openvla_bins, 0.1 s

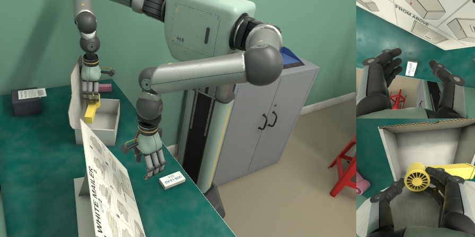R -370 -103 1255, -12 81 58, 8 59 -81, 47, tips 0 -30 145, 23 29 146, 0 35 147, -23 23 145. L -107 154 950, -11 81 58, -65 -50 58, 60, tips 0 40 145, 23 -38 147, 0 -38 146, -23 -37 147. Base. Camera 1622, 12 -81 -57

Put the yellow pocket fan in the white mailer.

127 140 137 128 128 128 66 128 128 128 128 128 128 128 128 128 128 128 128 128 128 128 128 128 128 122 128 128 128 128 128 128 128 128 128 128 128 128 128 128 128
